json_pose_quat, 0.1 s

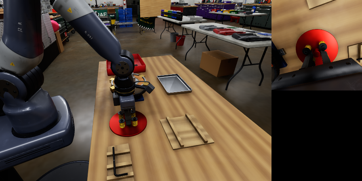R 366 -143 840, 1 0 -100, -30 -95 0, 29. Base. Camera 199 -563 1228, 38 77 -51, 89 -46 -4
{"arm": {"position": [0.366, -0.143, 0.840], "rotation": [0.001, -0.988, 0.152, -0.004], "gripper": 0.029}, "base": [0.000, 0.000, 0.000]}

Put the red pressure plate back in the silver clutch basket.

{"arm": {"gripper": 0.000}}
